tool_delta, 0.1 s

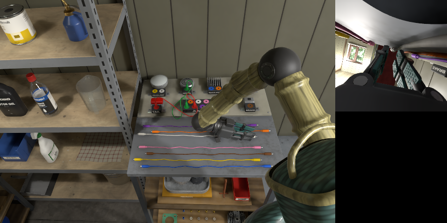R 287 996 754, 94 32 -9, 10 0 100, 22. Base. Camera 1845, -6 73 68, 100 9 0

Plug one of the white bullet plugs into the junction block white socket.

R501501501500499499478 B500500500
